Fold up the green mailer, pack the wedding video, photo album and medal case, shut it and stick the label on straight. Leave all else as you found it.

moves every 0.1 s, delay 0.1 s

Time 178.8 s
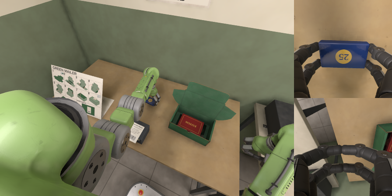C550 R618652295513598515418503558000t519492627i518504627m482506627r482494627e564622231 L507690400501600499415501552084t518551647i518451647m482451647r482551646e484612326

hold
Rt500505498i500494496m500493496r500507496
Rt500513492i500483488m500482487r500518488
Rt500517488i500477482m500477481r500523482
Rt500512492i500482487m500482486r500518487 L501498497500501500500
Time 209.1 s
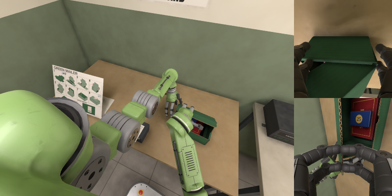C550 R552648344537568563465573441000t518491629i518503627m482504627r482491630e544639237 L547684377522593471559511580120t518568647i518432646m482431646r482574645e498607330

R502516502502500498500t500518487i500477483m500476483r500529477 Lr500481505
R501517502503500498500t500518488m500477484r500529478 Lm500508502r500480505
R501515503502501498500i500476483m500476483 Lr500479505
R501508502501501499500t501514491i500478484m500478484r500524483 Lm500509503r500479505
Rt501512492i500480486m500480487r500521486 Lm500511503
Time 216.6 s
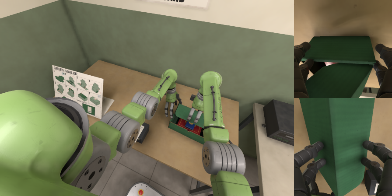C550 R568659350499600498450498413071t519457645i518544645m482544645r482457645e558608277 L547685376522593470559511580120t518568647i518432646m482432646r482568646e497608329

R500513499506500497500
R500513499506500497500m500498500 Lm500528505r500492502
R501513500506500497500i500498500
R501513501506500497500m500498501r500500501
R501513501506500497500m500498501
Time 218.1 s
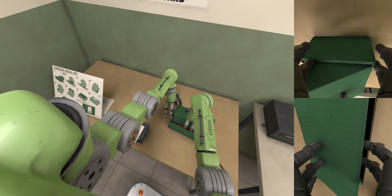C550 R568676350510598518452521415074t519454645i518544646m482543646r482453645e553627262 L547685376522593470559512580120t518568647i518432646m482432647r482568646e497608329

R500504498498500501500t499506501
R500504498t500507500i500497499m500497499r500507500
Rt500507500r500508500
R500504498498500501500t500508499r500508500 Lr500492503
R498503496496500502500r500509500
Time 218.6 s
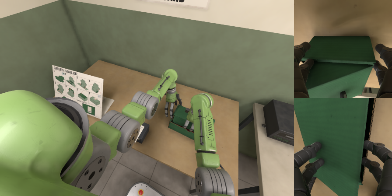C550 R568676349510598518452521415074t518454646i518544645m482544645r482453645e553627262 L547685376522593470559512580120t518568647i518432646m482432647r482568646e497608329

R497502493494500503500t500509499r500509500
R497502492493500504500i500497500r500510500
R496502492492500505500m500497500r500510500
R496503492492500505500i500499500m500499500r500509500 Lr500491502
R497503493492500504500i500501500m500501500r500509500
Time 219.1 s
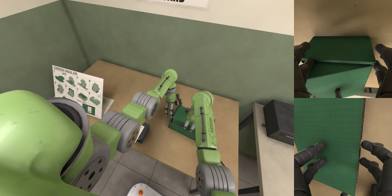C550 R566676346505599509451510414064t518461645i518541645m482541645r482457645e554625265 L547685376522593470559511580120t518568647i518432646m482432647r482568647e497608329

R497504493492500504500t501501501i500502500m500502501 L502504500503499499500
R497506493492500504500t500496501 L503499503503498499500
R497507492493500504500t500495500m500501500 L503494505
R497508491494500503500r500504500 L502490506m500522502r500494501
R497509492496500502500t500498500 L498486505m500513501r500498500
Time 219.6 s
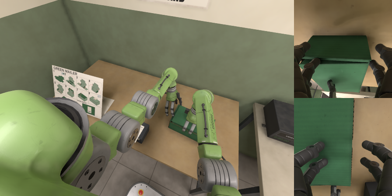C550 R564679342498600497450497413068t518459645i518543645m482543645r482461645e555621267 L547683377523593471558511581120t518568647i518432646m482449650r482562648e497607328

R498508494r500501500 L495484503502499500500m500494500r500505499
R499505496498500501500r500500499 L495489501m500479498r500507498
Rr500499500 Lm500478496r500506498
Rr500499500 Lm500484496r500504499
R500502498r500496500
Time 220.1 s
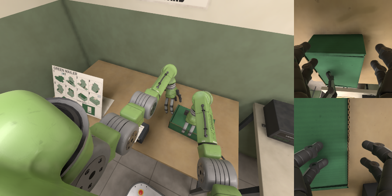C550 R563681341497600494450493413070t518456645i518543645m482543645r482461645e555621268 L546678380523593473557509581120t518568647i518432646m482437648r482567647e496607328

R500501498t500503496i500497496m500497496r500499496 L500499499t500493500i500503500m500500499r500497500
R500495498t500507492i500492489m500492489r500505489 L497497499t500492500i500505500m500505500r500495500
R500488498t500512487i500489486m500489486r500510487 L494495500t500494500i500505500r500495500
R500480499t500511489i500489490m500489490r500510490 L491494501i500505500m500505500r500495500
R499477499i500490495m500490495r500510495 L491493501i500505500m500505500r500495500
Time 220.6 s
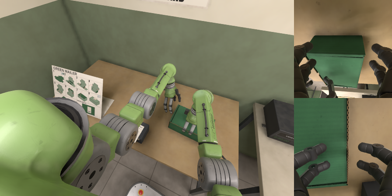C550 R563678340497600493451493413049t518467634i518532633m482532633r482469633e555620267 L544677380523593473557509581107t518560647i518437647m482438647r482563647e495607328

R500480499t500503498i500490499m500490499r500509499 L492494500i500505500m500505500r500495500
R500486498t500503500i500495500m500495500r500505500 L494496500t500498500i500505500m500505500r500495500
R500493498t500505500i500495500m500495500r500504500 L497497499t500497500i500505500m500505500r500495500
Rt500506500 Lt500497500i500505500m500505500r500495500
Rt500505499i500495498m500495498r500505498 Lt500497500i500505500m500505500r500495500
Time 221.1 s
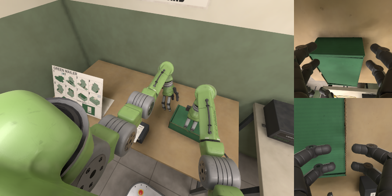C550 R563670341497600493450493413031t518475631i518522631m482521631r482478631e555617268 L541675381523593473557509581097t518558647i518445646m482445647r482555647e493607328

Rt500511495i500485492m500485492r500515492 Lt500496500i500505500m500505500r500495500
Rt500503500i500501500m500501500r500500501 L499499498t500496500i500506500m500505500r500495500
Rt500502499i500497499m500497499r500503499 Lt500496500i500506500m500505500r500495500
Rt500497503i500507504m500508504r500493504 Lt500496500i500505500m500505500r500495500
R500499498r500495502 Lt500496500i500505498m500505499r500495499
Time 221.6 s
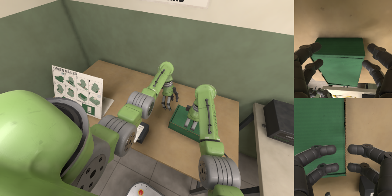C550 R563670341496600493451492413017t518482629i518515628m482515628r482485629e555617268 L541675381523593473557509581083t518552647i518453646m482453647r482548647e493607328

Rt500498501 L500499497t500496500i500505496m500505497r500495497
Rt500499500m500502501 Lt500496500i500506494m500506494r500494495
Ri500501500 Lt500496500i500505493m500505493r500495493
Lt500496499i500505493m500504493r500496493
Lt500496497i500504493m500504493r500496493
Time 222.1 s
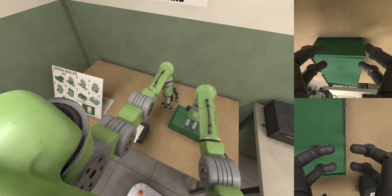C550 R563670341496600493451492413024t518480630i518519630m482520631r482480631e555617268 L541675381523593473558509581067t518546647i518462639m482462640r482538640e493608328

Lt500495494i500504493m500504493r500496493
Lt500495494i500504495m500505494r500495494 B498501500
Lt500494492i500505497m500505496r500495496 B492506500
Lt500495493i500505499m500505499r500495498 B484513500
Lt500495494i500505500m500505500 B477520500
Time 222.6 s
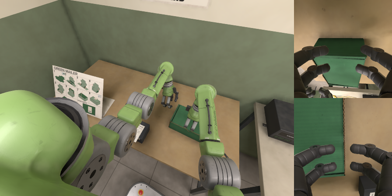C550 R562671340496600493451492413024t518480630i518520630m482520631r482480631e554617268 L540676380523594473557509581051t518537637i518470631m482469631r482531631e492608327

L494497497t500496495i500505500m500505500r500495500 B470526500
Lt500496496i500505500m500505500r500495500 B463532500
Lt500496498i500505500m500505500r500495500 B457537500
Lt500496499i500505500m500505500r500495500 B453540500
Lt500497500i500505500m500505500r500495500 B451541499
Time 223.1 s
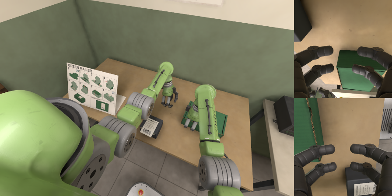C550 R562670340496600493451492413024t518480630i518520630m482520631r482480631e557617269 L540675381523594473557509581037t518530631i518477631m482477631r482524631e496608328

Lt500494500i500505500m500505500r500495500 B450542499
Lt500494500i500505500m500505500r500495500 B450543500
Lt500494500i500505500m500505500r500495500 B451542500
Lt500495500i500505500m500505500r500495500 B453540500
Lt500495500i500505500m500505500r500495500 B457537500
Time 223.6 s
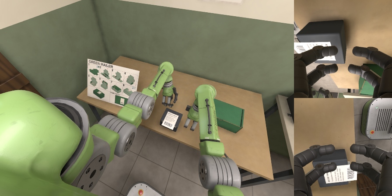C550 R563670341497600493451493413024t518480630i518520630m482520631r482480631e559617270 L541675381523593473557509581021t518522631i518484631m482484631r482517631e497608329

Lt500495500i500505500m500505500r500495500 B462533500
Lt500495500i500505500m500505500r500495500 B468527500
Lt500495500i500505500m500505500r500495500 B474521500
Lt500495500i500505500m500505500r500495500 B482515500
Lt500495500i500505500m500505500r500495500 B490509500
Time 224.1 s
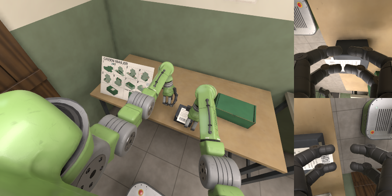C550 R564670341497600493450493413024t518480630i518520630m482520631r482480631e558617269 L542675381524593473557509581006t518514631i518492631m482491631r482509631e496607329

Lt500495500r500495500
Lt500495500
Lt500495500
Lt500500499m500502498
Lt500498498i500505497m500506497r500495497
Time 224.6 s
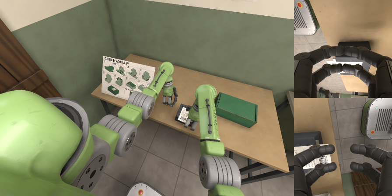C550 R562671340496600493450492413024t518480630i518520630m482520631r482480631e554617268 L541676381523593473557509581000t518507632i518494631m482493632r482506632e492607328

Lr500494497
hold
hold
Lr500495497
Lm500505497
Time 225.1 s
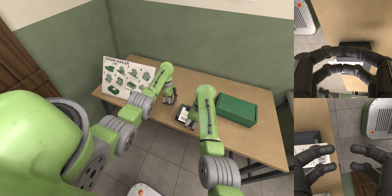C550 R563670341497600493451493413024t518480630i518520630m482520631r482480631e555617268 L541675381523593473557509581000t518508631i518496631m482494632r482506632e493608328

R499500498502500499500 Li500503498r500496497
R497500497506500497500 Lm500504497
R495501496511500494500
R494503495516499491500
R492505495521499489500 Lt500498499r500496498
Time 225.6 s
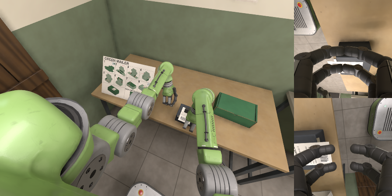C550 R561671340503600505451506413024t518480630i518520630m482520631r482480631e553621263 L541675381523593473558509581000t518508631i518496631m482494631r482506631e493608328

R491506495525499487500 Lr500497498
R491507494527499485500 Lm500503498
R491508494528500485500
R491508495528500485500 Lt500499499
R491508495528499485500 Lr500497498
